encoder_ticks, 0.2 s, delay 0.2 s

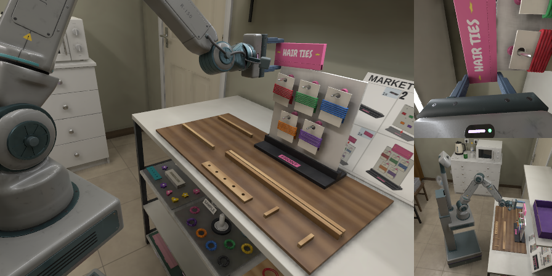R joints -8 27 -39 117 -5 -50 105, 666 -265 305, 92 -40 0, -4 -8 -100, 62. Torso joints 458. Base. Camera -79 -477 409, 76 45 -47, 53 -85 5
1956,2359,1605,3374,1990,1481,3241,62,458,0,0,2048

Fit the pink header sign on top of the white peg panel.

1964,2362,1612,3373,1990,1476,3294,56,458,0,0,2048
